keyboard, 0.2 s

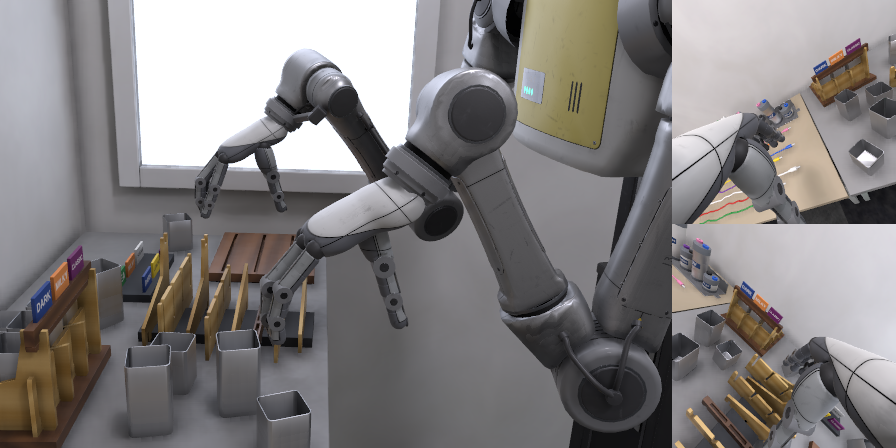R -136 329 1065, 0 100 0, -98 0 -22, 104, tips 9 -10 133, 25 112 135, 7 113 135, -11 113 131. L 12 300 617, 0 100 0, 98 0 22, 104, tips 9 10 133, 25 -112 135, 6 -113 135, -11 -113 131. Base. Camera 560, 1 31 95, 100 -4 0

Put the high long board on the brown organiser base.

B 4 16 1.0
